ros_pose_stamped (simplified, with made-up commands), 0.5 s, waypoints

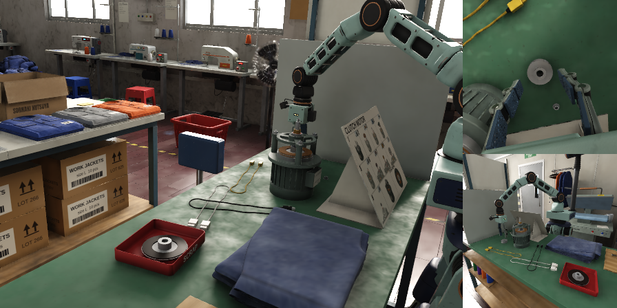R 566 -284 78, 0 0 -100, -1 -100 0, 71. Base. Camera 64 1067 520, 48 -82 -31, -86 -51 5
pose: {position: {x: 0.5662, y: -0.2840, z: 0.0778}, orientation: {x: -1.000, y: 0.005, z: 0.001, w: 0.001}}
gripper: {position: 0.0709}
base: {forward: 0.0000, left: 0.0000, turn_left: 0.000}

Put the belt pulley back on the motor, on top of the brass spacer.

pose: {position: {x: 0.5660, y: -0.2839, z: 0.0687}, orientation: {x: -1.000, y: 0.005, z: -0.001, w: 0.000}}
base: {forward: 0.0000, left: 0.0002, turn_left: 0.000}
